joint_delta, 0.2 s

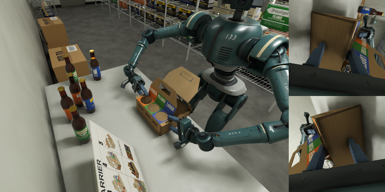R joints 66 49 -97 79 -20 54 -15, 470 -123 872, -5 93 -37, -3 -38 -93, 52. L joints 65 52 -97 87 -20 43 -18, 462 116 871, 5 -93 -38, -1 -38 93, 54. Torso joints 404. Base. Camera 855 501 1507, -39 -65 -65, -86 51 1

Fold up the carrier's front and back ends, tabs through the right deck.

R501498498497498505503498 L499494496497499499505498 T499 B500500500
